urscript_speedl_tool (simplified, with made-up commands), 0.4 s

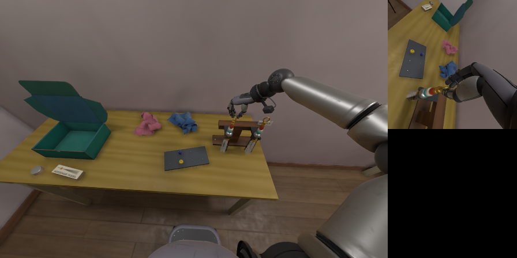R 177 382 404, 2 100 -1, -88 2 48, 9, tips 12 28 105, 18 49 105, 3 51 105, -11 48 102. Base. Camera 694, 0 76 65, 100 0 0

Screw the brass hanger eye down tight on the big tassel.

speedl(in_tool([0.002, 0.009, 0.004, 0.01, 0.04, 1.90]), a=5)
rq_move(234)
set_thumb([0.001, 0.001, -0.001])
set_index([0.000, -0.011, 0.000])
set_middle([0.000, 0.005, 0.001])
set_ring([0.000, -0.007, 0.000])
set_base([0.000, 0.000, 0.000])
